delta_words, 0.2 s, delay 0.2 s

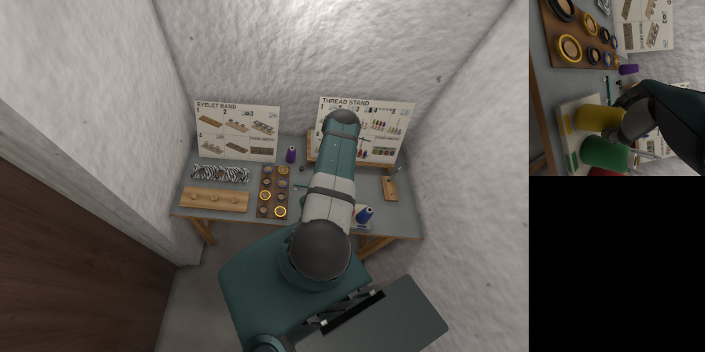R 214 973 424, 52 83 19, -32 -1 95, 38, tips 15 19 124, 21 73 125, 4 71 125. Base. Camera 1073, 0 86 52, 100 0 0

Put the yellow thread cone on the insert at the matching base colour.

R right 0 open 4t500496500i500503500m500503500 B500500500
